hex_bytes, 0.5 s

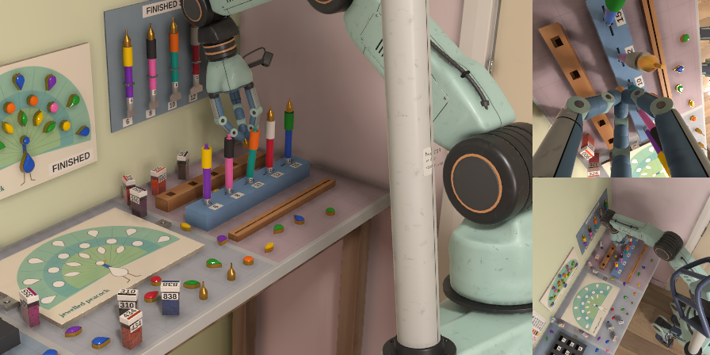R -33 614 1553, 26 96 -7, 4 -8 -100, 0, tips 0 -8 147, 7 4 147, -6 3 147. Camera 733, 1 41 91, 100 -2 0

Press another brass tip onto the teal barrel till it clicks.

8278426AA7E86F3BA5FFF800800800800800800800800800
